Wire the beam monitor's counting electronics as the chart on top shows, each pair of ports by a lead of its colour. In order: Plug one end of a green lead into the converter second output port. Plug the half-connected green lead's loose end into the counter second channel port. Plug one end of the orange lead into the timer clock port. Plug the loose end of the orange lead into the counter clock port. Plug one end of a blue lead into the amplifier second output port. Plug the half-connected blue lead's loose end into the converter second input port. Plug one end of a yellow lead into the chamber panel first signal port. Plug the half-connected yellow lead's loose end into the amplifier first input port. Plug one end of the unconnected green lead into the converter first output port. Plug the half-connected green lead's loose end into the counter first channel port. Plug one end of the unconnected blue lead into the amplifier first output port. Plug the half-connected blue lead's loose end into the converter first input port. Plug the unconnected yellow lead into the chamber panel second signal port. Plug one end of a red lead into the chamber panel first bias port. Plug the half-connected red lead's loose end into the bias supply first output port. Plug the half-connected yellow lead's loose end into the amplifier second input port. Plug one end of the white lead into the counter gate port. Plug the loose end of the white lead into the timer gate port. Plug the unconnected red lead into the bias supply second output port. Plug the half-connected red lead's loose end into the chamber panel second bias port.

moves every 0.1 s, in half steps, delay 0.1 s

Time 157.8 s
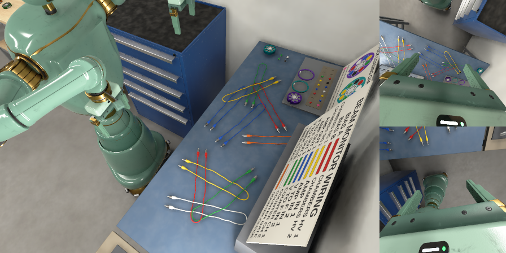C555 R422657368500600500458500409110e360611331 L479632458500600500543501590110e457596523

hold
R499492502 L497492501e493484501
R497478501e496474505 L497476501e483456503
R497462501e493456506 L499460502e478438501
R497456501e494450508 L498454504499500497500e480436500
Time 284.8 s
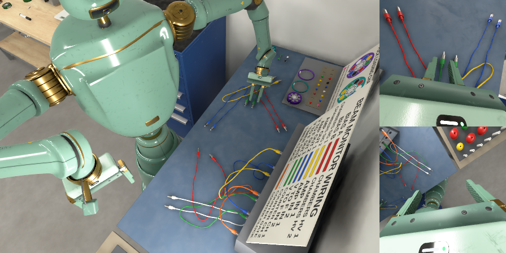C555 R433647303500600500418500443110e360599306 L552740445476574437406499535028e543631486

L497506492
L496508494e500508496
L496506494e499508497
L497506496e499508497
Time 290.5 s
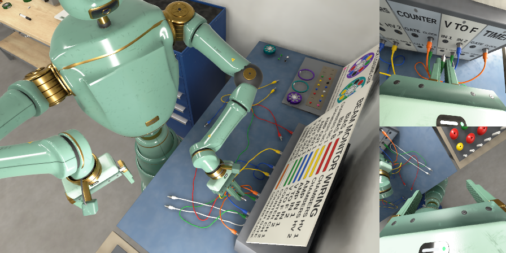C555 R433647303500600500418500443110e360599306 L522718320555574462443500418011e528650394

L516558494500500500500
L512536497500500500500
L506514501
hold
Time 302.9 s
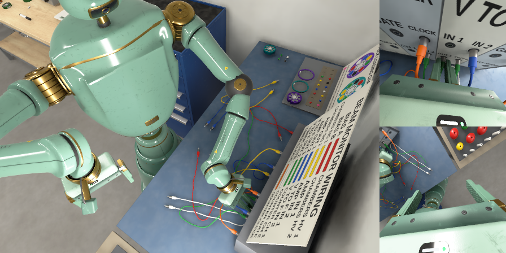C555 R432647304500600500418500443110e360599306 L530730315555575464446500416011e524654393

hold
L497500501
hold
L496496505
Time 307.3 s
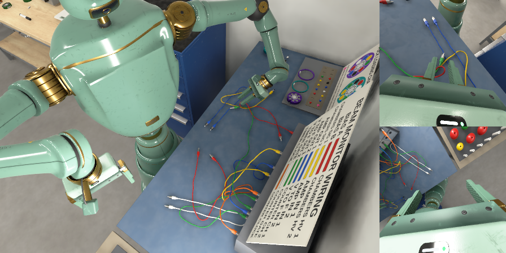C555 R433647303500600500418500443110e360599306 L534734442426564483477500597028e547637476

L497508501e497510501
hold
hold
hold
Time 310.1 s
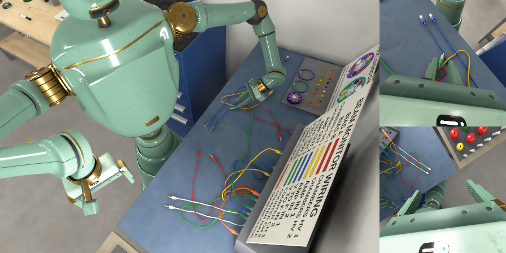C555 R433647303500600500418500443110e360599306 L531738441426565484478500598023e547640476

L490500498500498500500
L490502498500498500500
L491502496500496500500
L491504496
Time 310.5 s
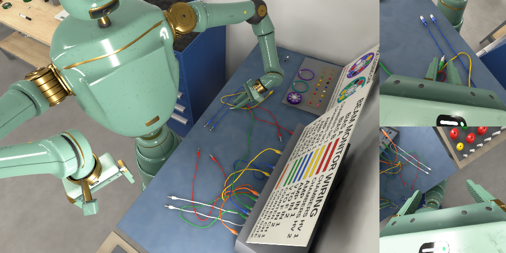C555 R433647303500600500418500443110e360599306 L529738440426565482476500597023e546640476

L493506497501498498503
L495508497
L498508499500500500495
L502508496
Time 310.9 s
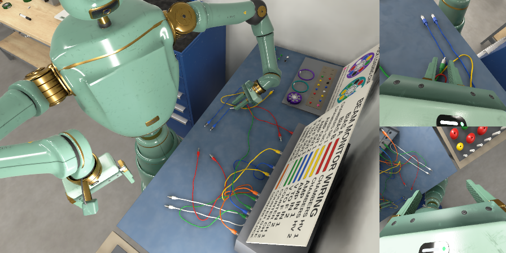C555 R433647303500600500418500443110e360599306 L528740439427566481475499597026e546641476

L503504493
L502500490
L501498489
L501500489
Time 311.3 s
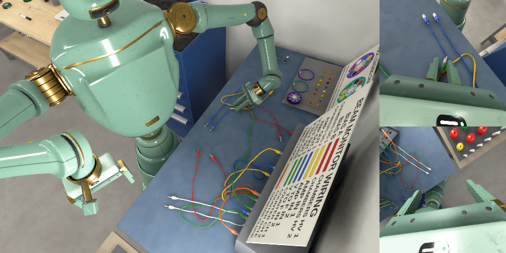C555 R433647303500600500418500443110e360599306 L528740437427566481475499597021e547642475

L502500490
L503500493
L501504494
L500506496
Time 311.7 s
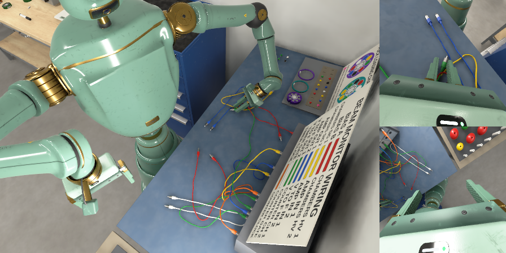C555 R433647303500600500418500443110e360599306 L529741435427566481475499597021e547643473

L500508500
L500508500
L500508500
L500500500
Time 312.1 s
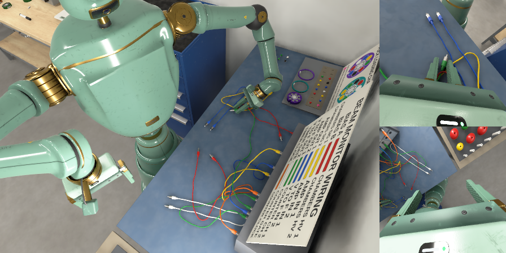C555 R433647303500600500418500443110e360599306 L529742435427565481475499597021e547644472

hold
hold
hold
hold
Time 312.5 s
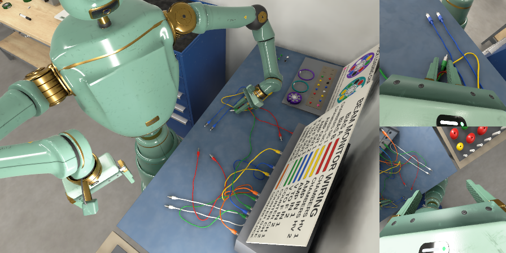C555 R433647303500600500418500443110e360599306 L529742435427565482475499597021e547644473

hold
hold
L499500502498500499479
hold
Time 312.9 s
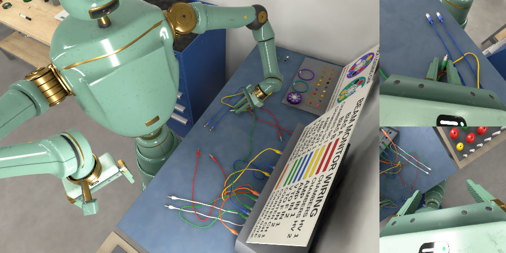C555 R433647303500600500418500443110e360599306 L529742435427565481475499597016e547644473

hold
hold
hold
hold
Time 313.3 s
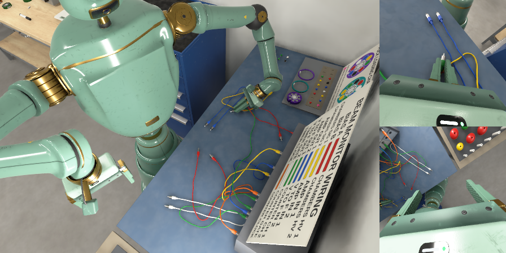C555 R433647303500600500418500443110e360599306 L529742435427565481475500597011e547643473

L501476498500492500500
L500454496501484498500
L499450479501474498500
L497454463500468500500
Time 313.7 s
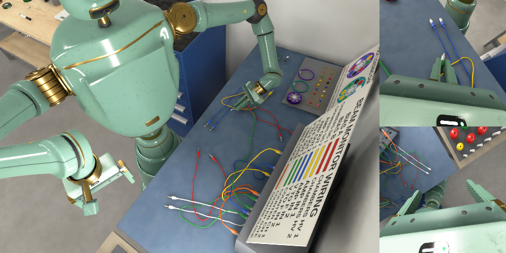C555 R433647304500600500418500443110e360599306 L529734433430567473464499593011e546637479

L499466451499464502500
L500476445497464501500
L499482442498464499500
L498484439500462500500
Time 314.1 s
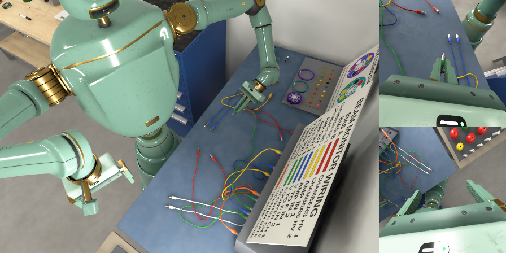C555 R433647303500600500418500443110e360599306 L529729423438566458443500582011e545634482

L498486439500462500500
L499486440499464497500
L499484440499464497500
L499484440498462499500
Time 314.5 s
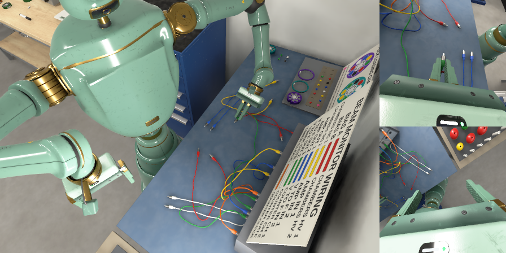C555 R433647303500600500418500443110e360599306 L529725408454566441421500561011e544632483

L499484440498462499500
L499484440500464500500
L499484440500464500500
L500484438499464497500
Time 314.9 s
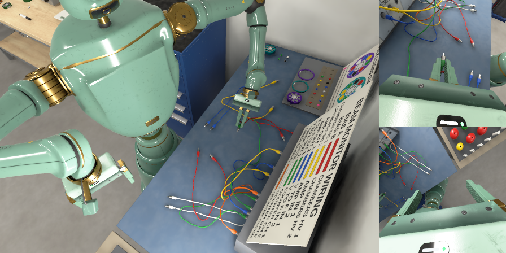C555 R433647303500600500418500443110e360599306 L529722396472566430407499537011e545633482

L499484440499462497500
L499482440498462499500
L499482440500464500500
L499484440501464498500
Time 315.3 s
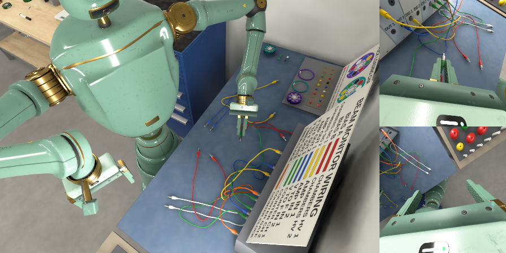C555 R433647303500600500418500443110e360599306 L529719384490565425401500513011e546635479

L499484442501462498500
L499484442498462499500
L500484443498464499500
L500484443501464498500
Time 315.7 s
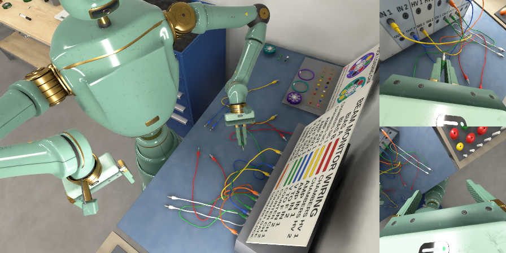C555 R433647303500600500418500443110e360599306 L529715370513566426402499482011e549644468

L500484443501462498500e498550439
L500486445501462498500
L500484445501464498500
L500484445499464497500
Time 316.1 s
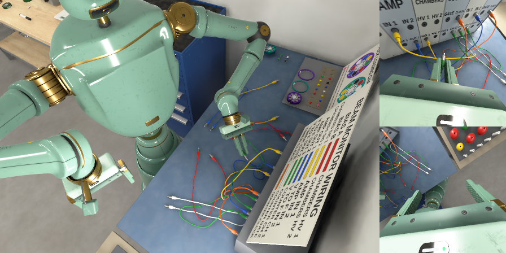C555 R433647303500600500418500443110e360599306 L530712358533566433410500456011e548654453

L500484445498462499500
L500484443500462500500
L502488444501464498500
L501496445501464498500
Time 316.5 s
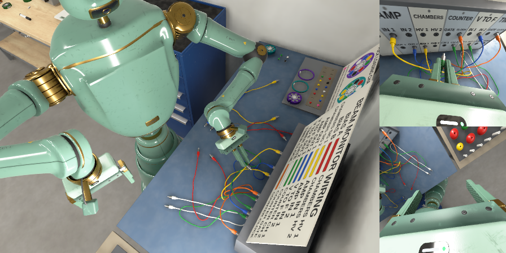C555 R433647303500600500418500443110e360599306 L530709346550566444426500433011e542664436

L504516449501466498500
L510538456499470497500
L514556469498480499500
L515568483500490500500e481512475
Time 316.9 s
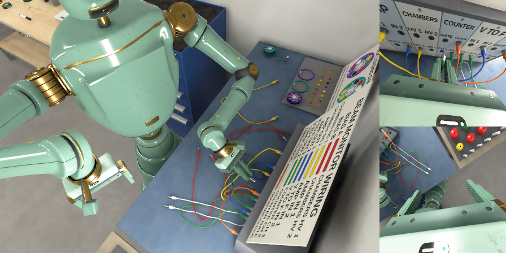C555 R433647303500600500418500443110e360599306 L532717337561566456442500419011e533671423

L515568492500496500500
L514560493
L509540495500500500500
L504518500
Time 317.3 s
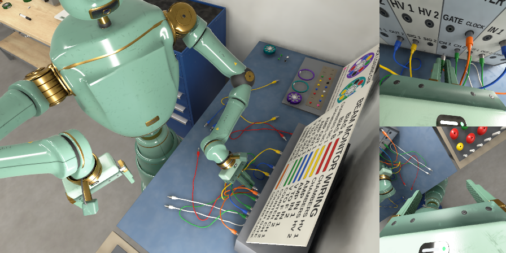C555 R433647303500600500418500443110e360599306 L535729335562566458444500417011e530673420

hold
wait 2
L500500500
hold
hold
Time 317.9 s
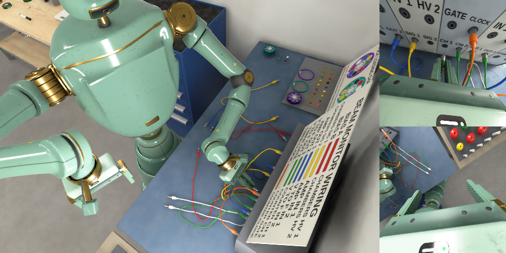C555 R433647303500600500418500443110e360599306 L535730335562566458444500417011e530673420

L511494494498498499500
L521490488498496499500
L519492489500496500500
L512498493
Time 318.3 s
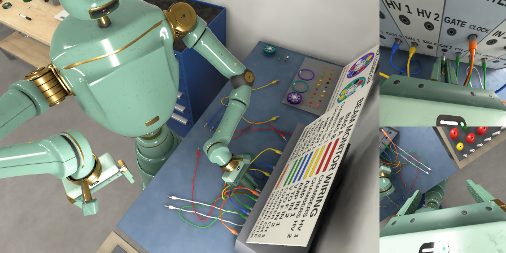C555 R433647303500600500418500443110e360599306 L538729333563566459446500416011e530672419

L509498495
L509498495
L512498493
L515498492
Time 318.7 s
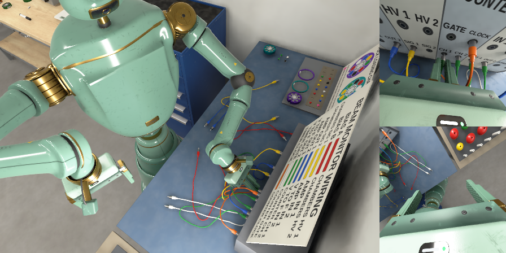C555 R433647304500600500418500443110e360599306 L540729332563566459446500416011e531672418

L518498491
L519498489
L518498491
hold
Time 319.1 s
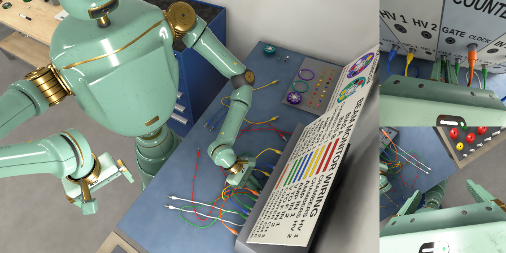C555 R432647304500600500418500443110e360599306 L541729331562567460446500416011e531671417

hold
hold
L508498497
L503498499497500496517
L500498500
